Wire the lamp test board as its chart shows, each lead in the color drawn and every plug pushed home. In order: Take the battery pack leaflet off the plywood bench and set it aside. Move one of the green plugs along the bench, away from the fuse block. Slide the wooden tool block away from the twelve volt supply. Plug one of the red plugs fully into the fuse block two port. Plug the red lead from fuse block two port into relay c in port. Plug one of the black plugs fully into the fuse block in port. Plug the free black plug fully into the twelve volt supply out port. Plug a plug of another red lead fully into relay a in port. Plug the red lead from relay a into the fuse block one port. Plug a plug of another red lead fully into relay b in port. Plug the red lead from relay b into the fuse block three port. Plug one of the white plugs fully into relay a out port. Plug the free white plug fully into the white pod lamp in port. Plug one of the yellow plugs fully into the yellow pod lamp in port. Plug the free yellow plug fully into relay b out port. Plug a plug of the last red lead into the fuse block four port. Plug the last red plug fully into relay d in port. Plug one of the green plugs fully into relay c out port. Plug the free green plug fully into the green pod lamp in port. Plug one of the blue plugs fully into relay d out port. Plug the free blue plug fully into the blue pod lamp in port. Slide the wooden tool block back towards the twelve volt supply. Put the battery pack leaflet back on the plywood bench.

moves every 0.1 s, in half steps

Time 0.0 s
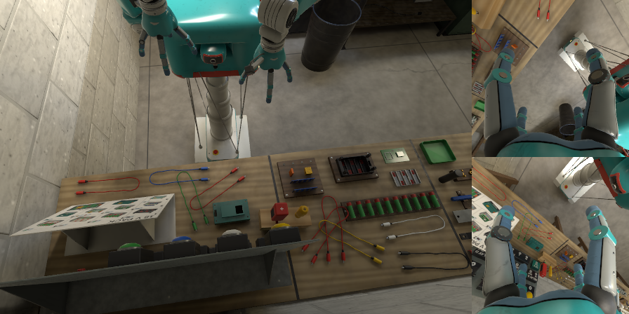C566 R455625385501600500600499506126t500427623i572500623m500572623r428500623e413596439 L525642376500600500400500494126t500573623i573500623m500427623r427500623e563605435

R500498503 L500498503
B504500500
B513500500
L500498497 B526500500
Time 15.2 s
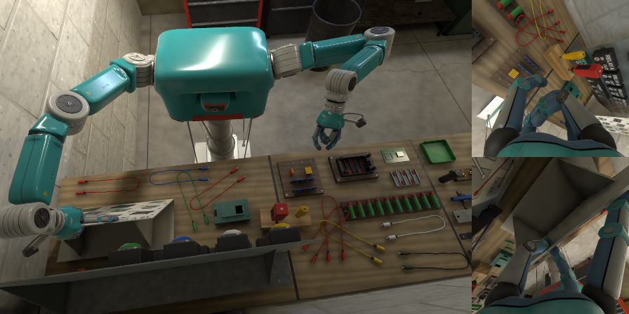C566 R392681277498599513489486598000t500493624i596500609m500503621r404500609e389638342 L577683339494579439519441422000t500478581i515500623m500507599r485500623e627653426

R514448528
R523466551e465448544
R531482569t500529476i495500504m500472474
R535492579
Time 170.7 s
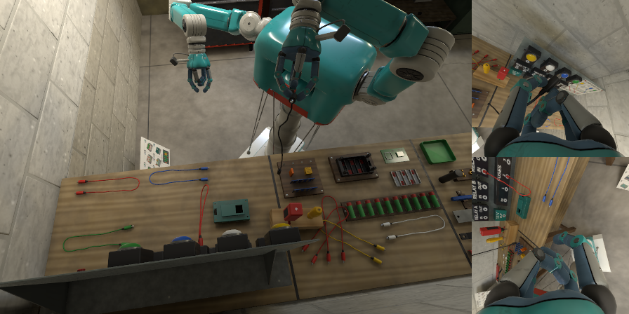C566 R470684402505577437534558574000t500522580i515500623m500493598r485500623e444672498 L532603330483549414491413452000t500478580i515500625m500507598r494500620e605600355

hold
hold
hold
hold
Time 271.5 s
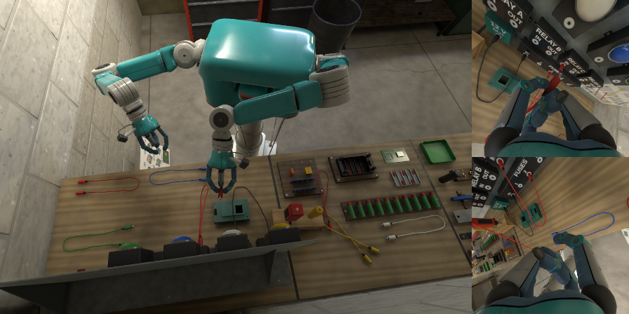C566 R437689340536579450479559578000t500522580i515500623m500493598r485500623e380685416 L492673301495566425499425434000t500478580i512500623m500508598r490500622e564622354

L538404524486510492500
L543418522487510493500
L541432518489508494500
L538442515490508496500
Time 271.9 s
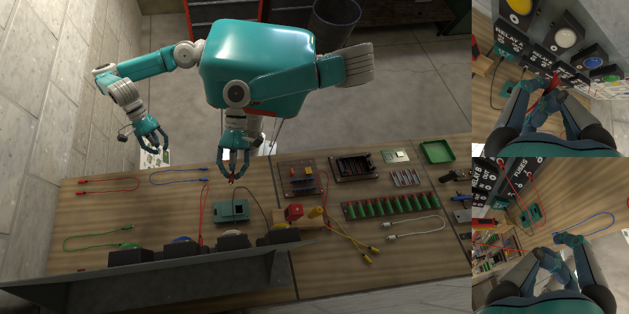C566 R437689340535579450479559578000t500522580i515500623m500493598r485500623e380685416 L501655305493559420491420441000t500478580i512500623m500508598r490500622e575612360

L538446515491508497500
L540448516491508497500
L544452518491506497500
L547458518491506497500
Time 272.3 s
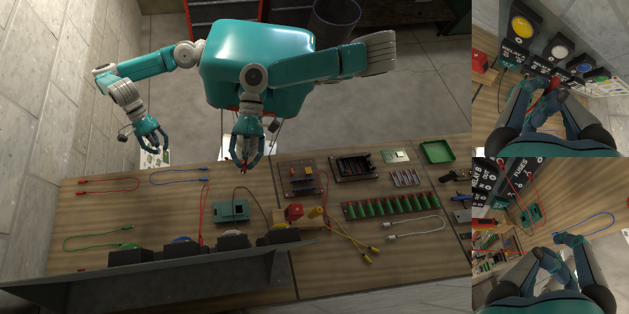C566 R437689340535579450479559578000t500522580i515500623m500492598r485500623e380685416 L509645308490554417486416447000t500478580i512500623m500508598r490500622e586607363

L553462518491506497500
L555468518493508496500
L557474519493506496500e564490523
L558478521493506496500e565492525
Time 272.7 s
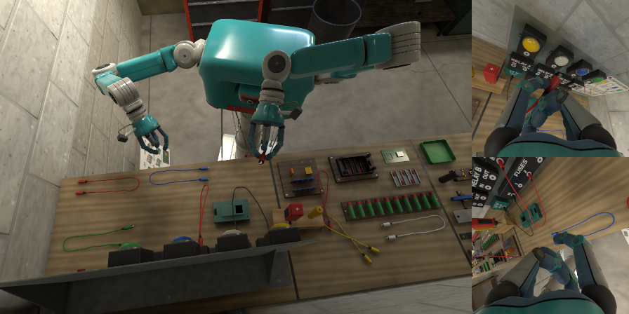C566 R437689340535579450479559578000t500522580i515500623m500493598r485500623e380685416 L519639312487550414481414453000t500478580i512500623m500508598r490500622e599604367

L561484520494506497500e567498520
L562486519496506496500
L562488519496506496500
L560488519494506497500
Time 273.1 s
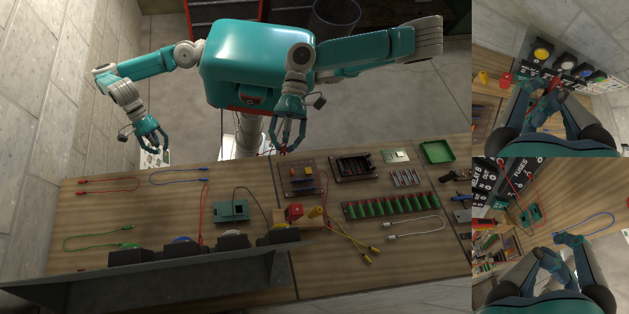C566 R437689340535579450479559578000t500522580i515500623m500493598r485500623e380685416 L534636316484546413477412458000t500478580i512500623m500508598r490500622e614605372

L548490516
L533492512499502499500
L518494507
L507496504499500499500
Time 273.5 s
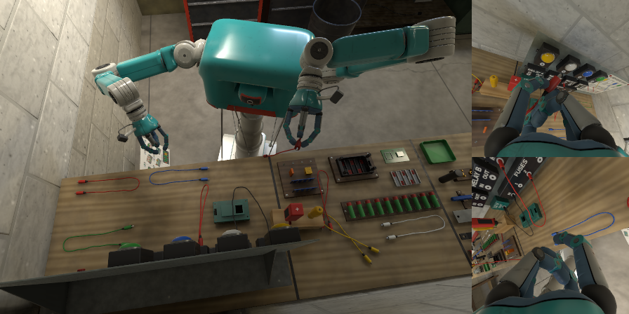C566 R437689340535579450479559578000t500522580i515500623m500493598r485500623e380685416 L542634318482545412475412460000t500478580i512500623m500508598r490500622e623607374

hold
hold
hold
L501498501
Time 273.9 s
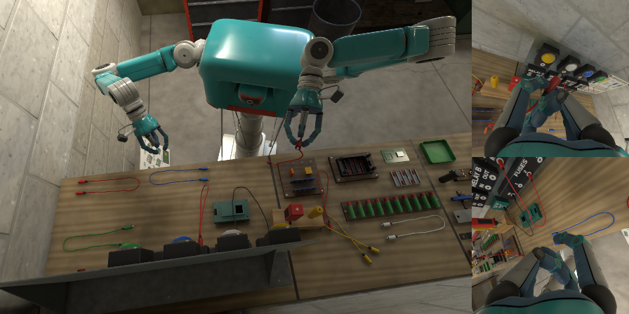C566 R437689340535579450479559578000t500522580i515500623m500493598r485500623e380685416 L542634319482544412475412461000t500478580i512500623m500508598r490500622e623607374

hold
hold
hold
hold
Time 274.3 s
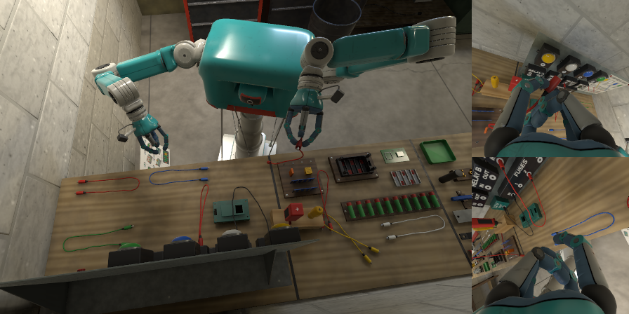C566 R437689340535579450479559578000t500522580i515500623m500492598r485500623e380685416 L542634319482544412475412461000t500478580i512500623m500508598r490500622e623607374

hold
hold
hold
hold
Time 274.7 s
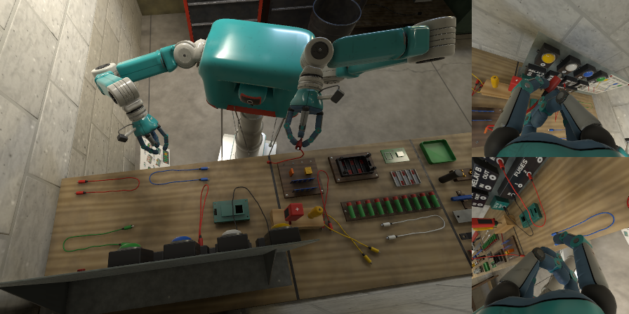C566 R437689340535579450479559578000t500522580i515500623m500493598r485500623e380685416 L542634319482544412475412461000t500478580i512500623m500508598r490500622e623607374

L501496501500502500500
hold
hold
L483498483501498504500
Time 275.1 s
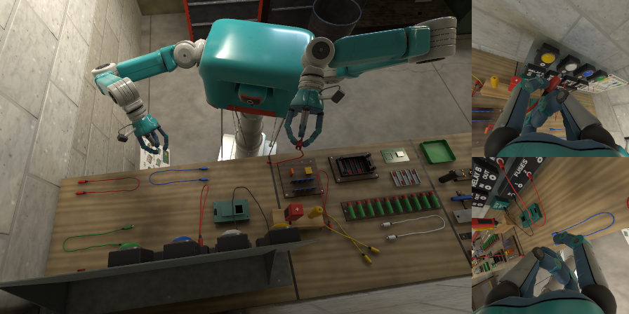C566 R437689340535579450479559578000t500522580i515500623m500493598r485500623e380685416 L542634318482544412474412461000t500478580i512500623m500508598r490500622e623607374

L466496466506496508500
L454498455509494511500e450494477
L450496451507494513500e446494475
L444496457506492511500e437496472
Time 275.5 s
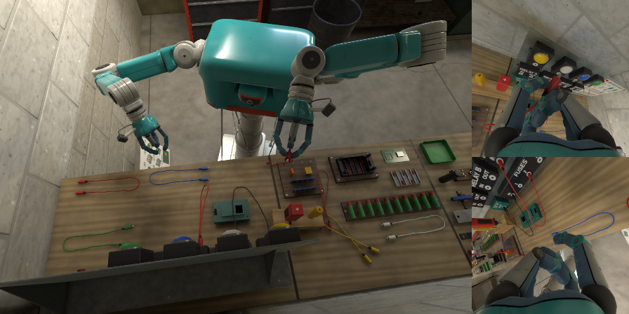C566 R437689340535579450479559578000t500522580i515500623m500493598r485500623e380685416 L533634309481547414483412455000t500478580i512500623m500508598r490500622e614607369

L439498465506492511500e430498474
L430500480506490508500
L428500491504490504500
L426500501504488501500
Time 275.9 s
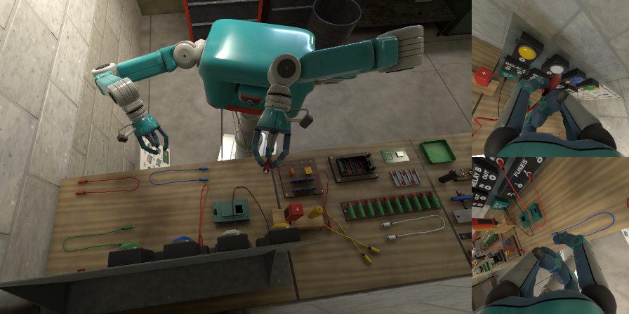C566 R437689340535579450479559578000t500522580i515500623m500493598r485500623e380685416 L521634304484550415490413451000t500478580i512500623m500508598r490500622e598606365

L425502505503488500500
L424502509503488500500
L428504514503488500500
L451510525506484500500
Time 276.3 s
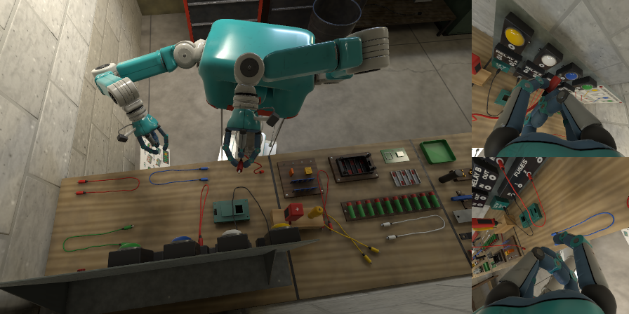C566 R437689340535579450479559578000t500522580i515500623m500492598r485500623e380685416 L503636305493553415496415447000t500478580i512500623m500508598r490500622e578607365

L483516534506482500500
L533518535506486500500e511486514
L574518533506492500500e560478511
L595520529506496500500
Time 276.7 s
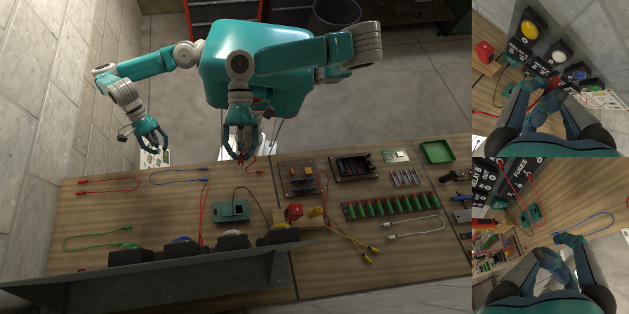C566 R437689340535579450479559578000t500522580i515500623m500493598r485500623e380685416 L508640312501556417501417444000t500478580i512500623m500508598r490500622e578605367

L595526526506500500500
L591532522506502500500
L591538519508502500500
L592542514511504500500
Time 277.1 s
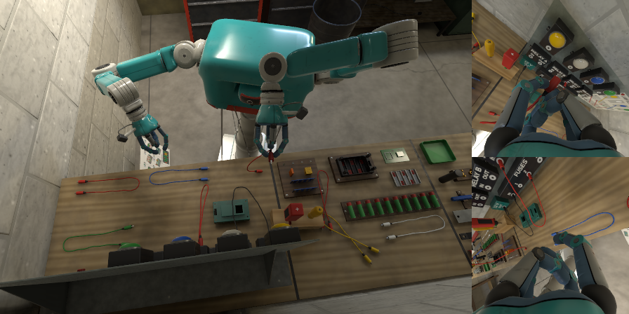C566 R437689340536579450479559578000t500522580i515500623m500493598r485500623e380685416 L528647317501560420501420440000t500478580i512500623m500508598r490500622e599604367

L591546513511504500500e591518505
L588548513510504498500e589522509
L585548513510506498500e589530509
L586550512511506500500e592538509
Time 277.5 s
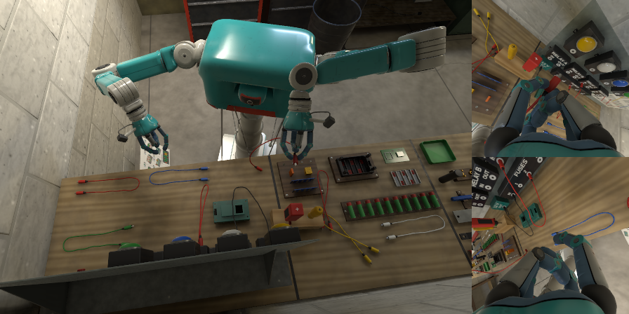C566 R437689340536579450479559578000t500522580i515500623m500493598r485500623e380685416 L547658319498566425498425434000t500478580i512500623m500508598r490500622e618610368

L585552510511506500500e589542512
L584556509513506498500e585548516
L576558508513506498500e579550519
L571556508513506498500e571550522
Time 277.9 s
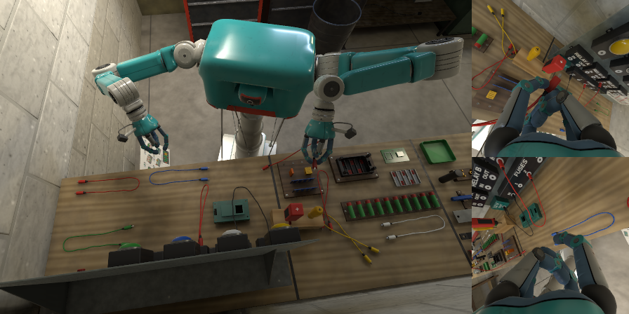C566 R437689340536579450479559578000t500522580i515500623m500493598r485500623e380685416 L564671321495572431494431428000t500478580i512500623m500508598r490500622e637620371

L567552506513506498500
L562550505513506498500
L557546505511506497500
L542534505507504499500
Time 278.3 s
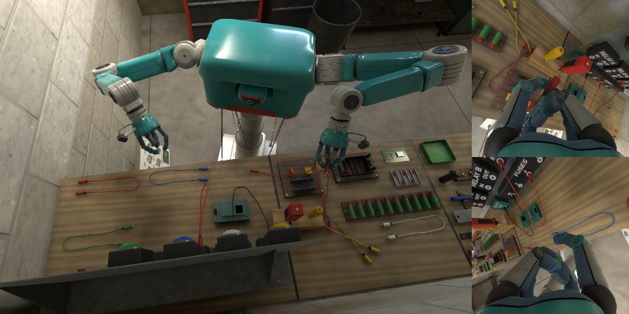C566 R437689340535579450479559578000t500522580i515500623m500492598r485500623e380685416 L578683322492578438490438422000t500478580i512500623m500508598r490500622e650630377

L527522504506502500500
L516510501
L507504501
hold
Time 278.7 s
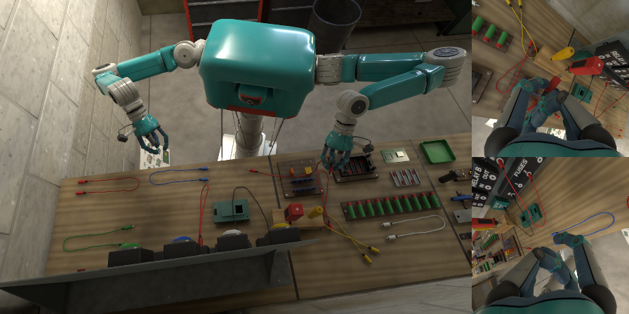C566 R437689340535579450479559578000t500522580i515500623m500493598r485500623e380685416 L582686322492580440489440421000t500478580i512500623m500508598r490500622e653634379

hold
hold
hold
hold
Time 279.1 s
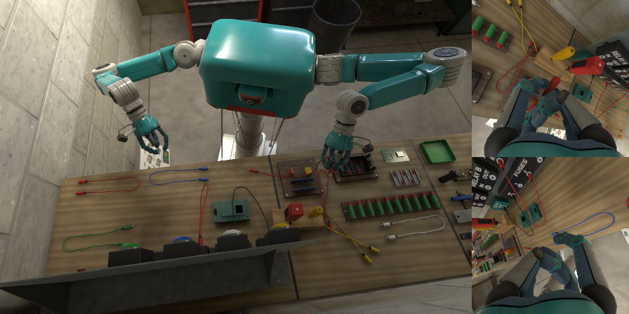C566 R437689340535579450479559578000t500522580i515500623m500493598r485500623e380685416 L582686322492580440489440421000t500478580i512500623m500508598r490500622e653634379

hold
hold
hold
hold
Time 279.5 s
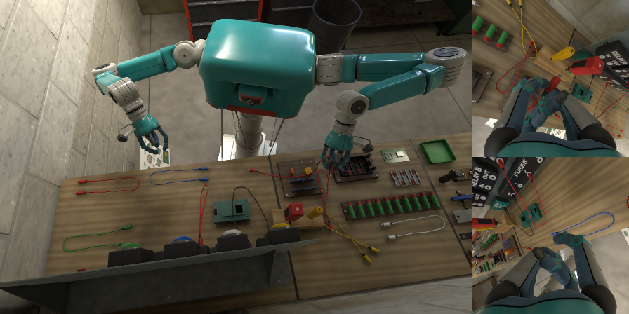C566 R437689340535579450479559578000t500522580i515500623m500493598r485500623e380685416 L582686322492580440489440421000t500478580i512500623m500508598r490500622e653634379

hold
hold
L493478510
L485456519500500497500
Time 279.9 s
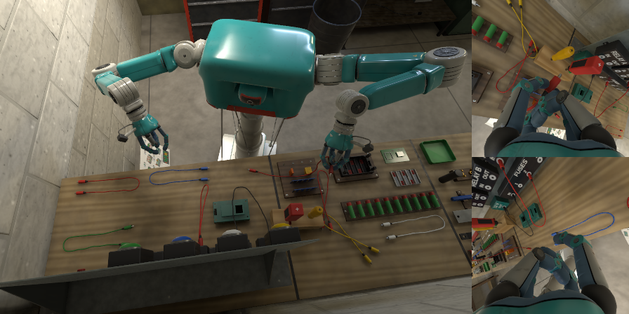C566 R437689340535579450479559578000t500522580i515500623m500493598r485500623e380685416 L581685323492580440489440421000t500478580i512500623m500508598r490500622e653633379

L475438526500498494500
L466430529500498494500e469454498
L451438527499498493500e452442489
L435452523498496490500e429432475
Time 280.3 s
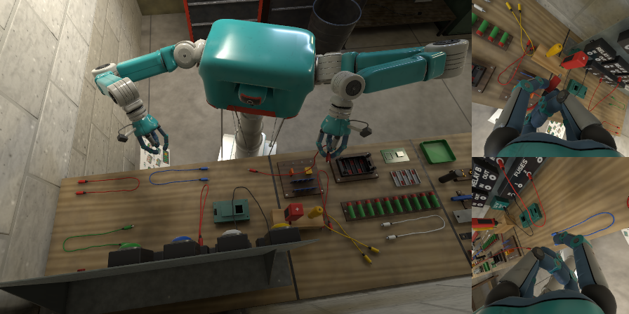C566 R437689340535579450479559578000t500522580i515500623m500492598r485500623e380685416 L574672329496580440488440421000t500478580i512500623m500508598r490500622e646624378

L422476514498496490500e409434461
L415498504498496490500e398444456
L415512501498496490500e389454456
L415516498500496489500e386464462
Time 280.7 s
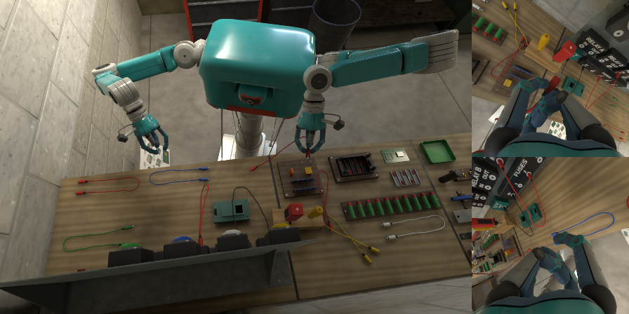C566 R437689340535579450479559578000t500522580i515500623m500493598r485500623e380685416 L559670330503579439486440421000t500478580i512500623m500508598r490500622e624611369

L415516495500496489500e382472466
L414518491498496487500e381482470
L416518485498496484500
L418518478498494482500
